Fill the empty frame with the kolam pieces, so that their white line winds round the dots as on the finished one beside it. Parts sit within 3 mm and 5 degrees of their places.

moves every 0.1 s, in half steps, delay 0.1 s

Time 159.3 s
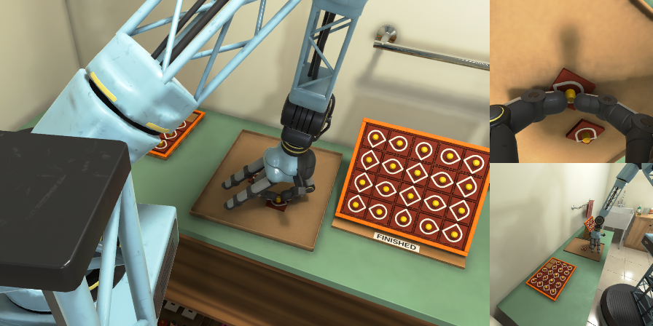C539 R530688443489599512401491486006t500483658i530622660m500513660r470622659e533513390

R500482500t500501499i500492506m500497499r500493505
R498472504i500494505r500494505
R492468512i500498501r500494505
R481470521i500504497r500495503
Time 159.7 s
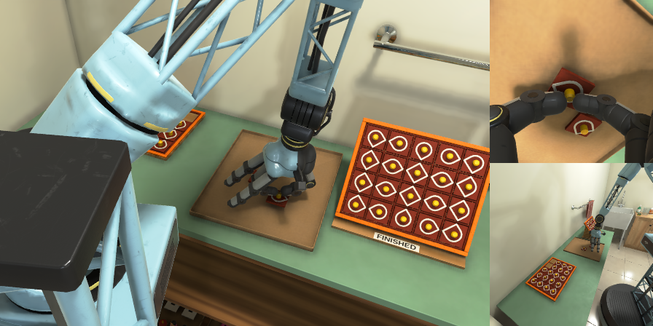C539 R529683444489599513401491486006t500483657i530612668m500512660r470615665e532510388

R466468541r500499500
R450466562r500501499
R434476583r500499500
R422492598
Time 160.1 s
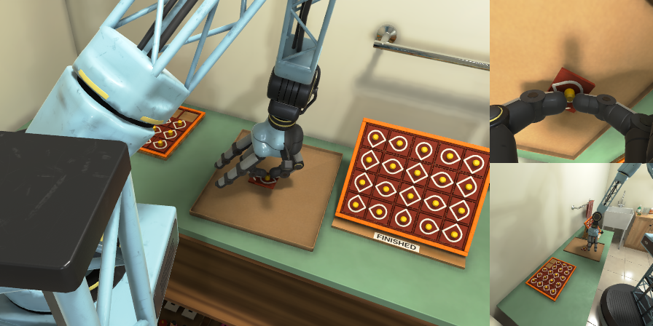C539 R521677454489599512401491486006t500483657i530615665m500512660r470613666e526506391

R417500604
R416500605
R416500605
R416500605
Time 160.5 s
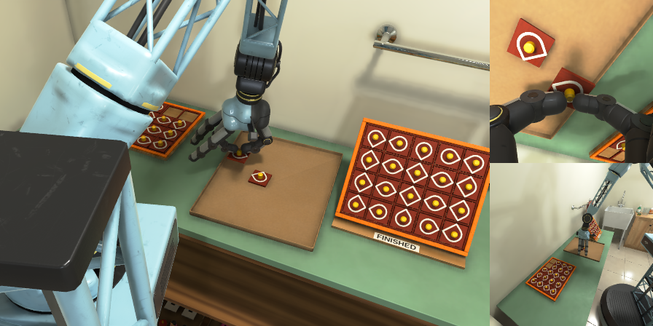C539 R503676476489599512401491486006t500483657i530616665m500512660r470610667e514508407

R416498603
R416498603501500502500
R417500604e441528564
R417500604e438530564
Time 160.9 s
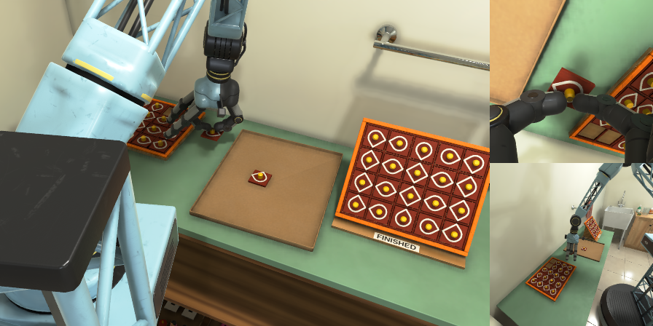C539 R485676499489599512401490486006t500483657i530616665m500512660r470610667e503513423

R416500603
R418500601
R422506598
R427510588
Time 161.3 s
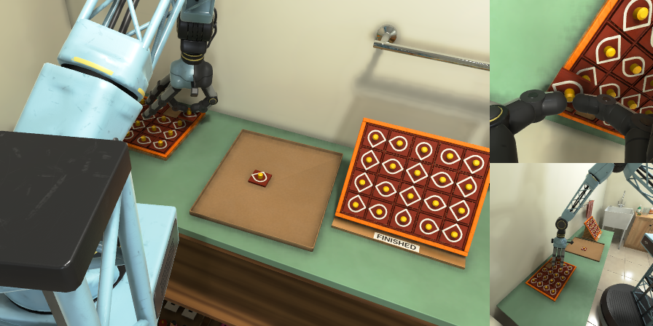C539 R467677521489599512401490487006t500483657i530616665m500512660r470610667e490520436

R443520570
R461528550
R479526531
R488518517
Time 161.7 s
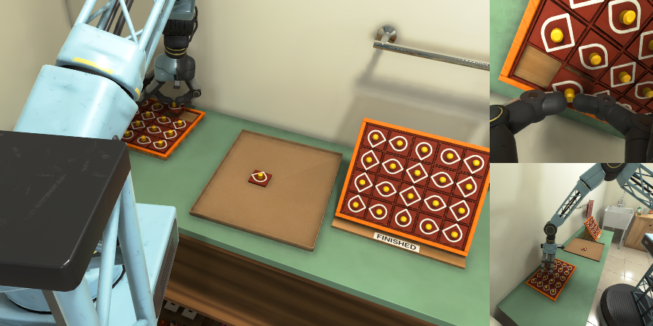C539 R455682535489599511401490486006t500483657i530616665m500512660r470610667e481530446

R495508507
hold
hold
hold
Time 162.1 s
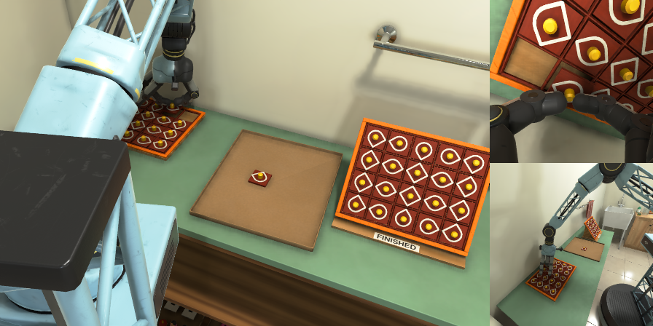C539 R454683536489599512401490486006t500483657i530616665m500512660r470610667e480533448

hold
R502504499
R500508497500502500500
R500512497
R499514498
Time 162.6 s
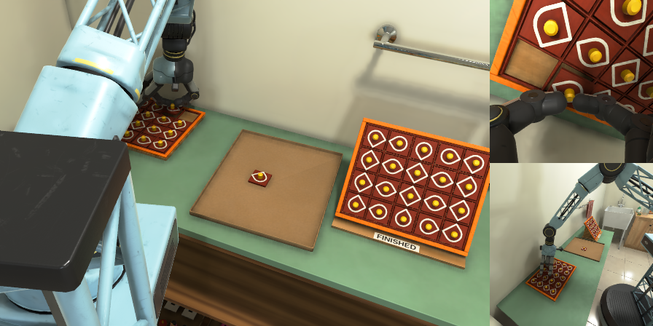C539 R454684536489599512401490487006t500483657i530616665m500512660r470610667e480533448

R500512500
R498508501
R498504501
R500502500
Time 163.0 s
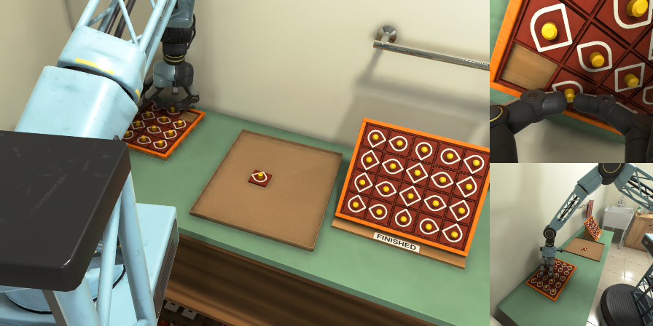C539 R454687536489599512401490487006t500483657i530616665m500512660r470610667e479535449

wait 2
Rt500501500m500499499
R500500500t500500501i500501500m500499500
R500498500t500499500i500501500m500501500
R500494500
R500484500t500498500m500502500
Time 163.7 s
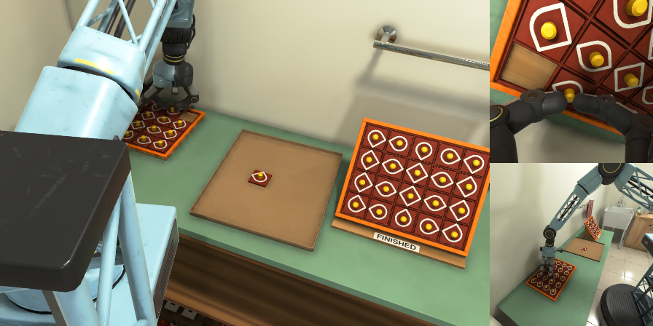C539 R454686536489599512401490487006t500482658i530616664m500512660r470610667e479535449

R502474499500502500500t500495500i500503498m500506500r500506496
R508474491500506500500t500493500i500506495m500509500r500509494
R519480479500512500500t500495500r500510493
R535482464500524500500i500506495r500508494
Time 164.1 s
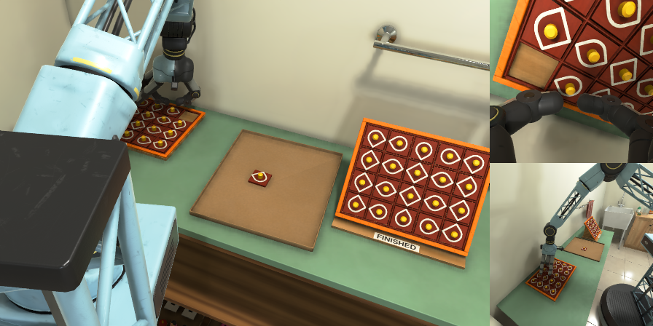C539 R455682534489599513401490491018t500478658i530619662m500519660r470616663e479531447

R548480445500536500500i500504496r500506495
R564486427500546500500
R575496415500554500500i500502498r500503498
R581500410500558500500i500503497
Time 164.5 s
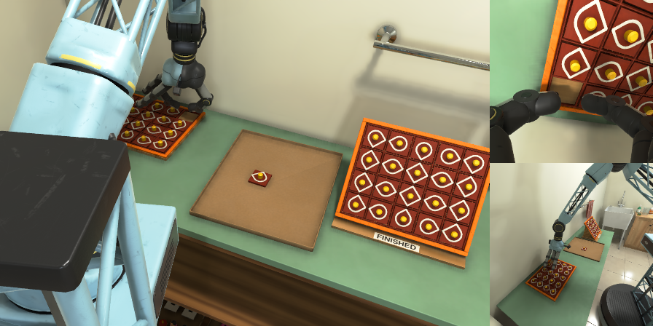C539 R467679522493598516402490519022t500476657i530621660m500522660r470623658e479521440

R583500409497560500500i500503497
R583500409497560500500i500505496
R581500410499560498500i500503497
R581500410499558498500i500505496
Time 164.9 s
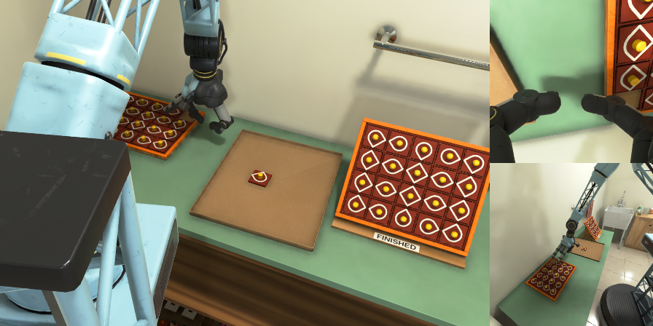C539 R485679502500599517421490560023t500476657i530622659m500522660r470625657e478512433

R581500410497558500500i500502498
R581500410497558500500i500501499
R580502411499558498500
R576504417499556498500i500502498
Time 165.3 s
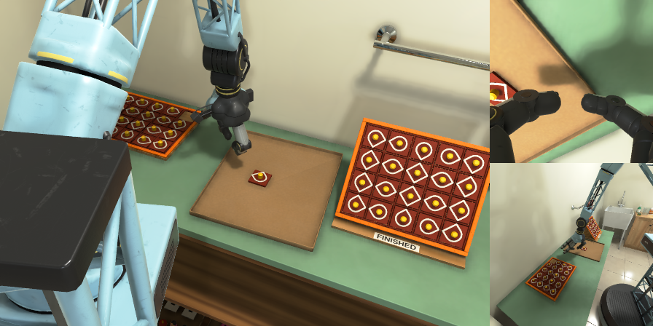C539 R503679482507599515455490589023t500476658i530623659m500522660r470625657e479506427

R570508424499550498500
R556512439499540498500
R538514455499530498500
R524512472499518498500
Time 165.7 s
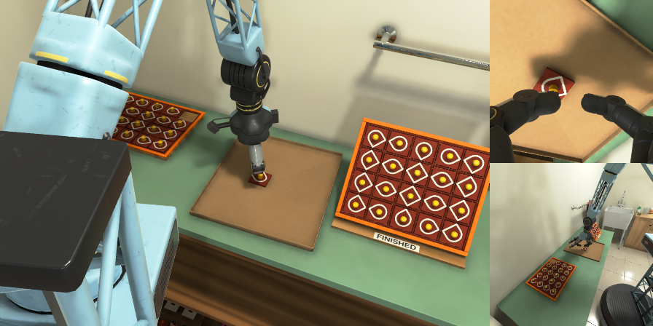C539 R517680467513599511488490599023t500476658i530623659m500522660r470625657e482505425

R514510486500508500500
hold
hold
hold
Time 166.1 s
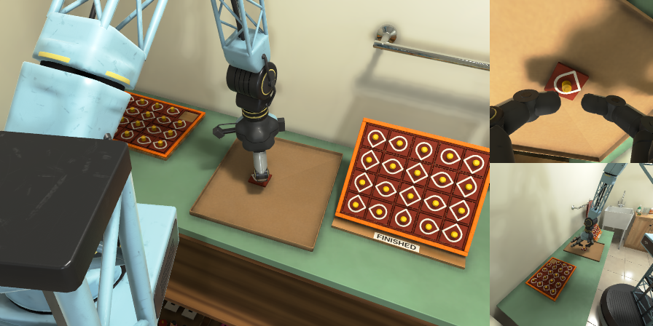C539 R520682465513599511494490599023t500476658i530623659m500522660r470625657e484506425

R500500500
R502502499t500502500i500502498m500498500
R502512496t500505500m500495500
R501522494
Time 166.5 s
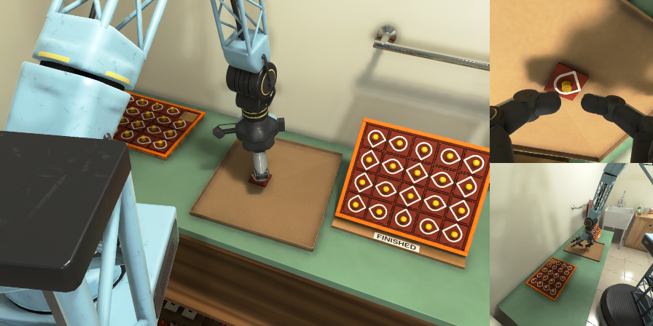C539 R520683464513599511494490599021t500476657i530622659m500521660r470625657e484506425

R501524494498498501500t500504500m500495500
R500520497t500503500m500495500
R502512499t500503500m500495500
R500506500t500503500m500495500
